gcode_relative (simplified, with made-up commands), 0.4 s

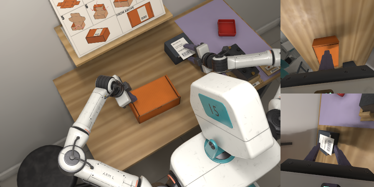R 581 -258 95, 79 0 -62, -62 0 -79, 61. L 488 104 135, 3 -38 -93, 100 -6 5, 0. Base. Camera -84 313 1341, 43 -18 -89, -51 -86 -7

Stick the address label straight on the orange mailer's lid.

T1 G91 G1 X1.0 Y-0.5 Z-1.2 A0.0 B0.0 C0.0 S29.5
